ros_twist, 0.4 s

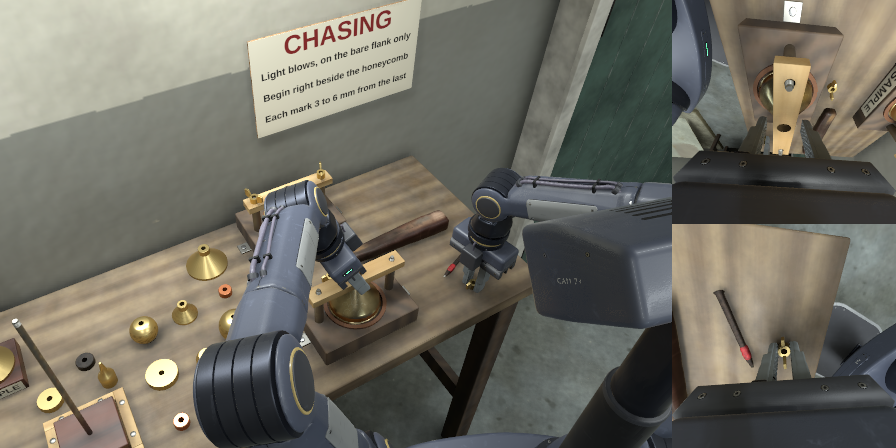R 419 -79 16, 0 0 -100, -83 -55 0, 16. L 379 161 120, 17 -41 -90, 93 37 0, 46. Base. Camera -223 281 869, 69 -10 -72, -14 -99 1

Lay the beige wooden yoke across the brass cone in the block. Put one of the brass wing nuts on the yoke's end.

right_twist: {linear: {x: -0.003, y: 0.028, z: 0.091}, angular: {x: 0.00, y: 0.00, z: -0.20}}
right_gripper: {position: 0.000}
left_twist: {linear: {x: -0.008, y: 0.033, z: 0.094}, angular: {x: 0.09, y: 0.06, z: 0.00}}
left_gripper: {position: 0.043}
cmd_vel: {linear: {x: 0.000, y: 0.000}, angular: {z: 0.000}}
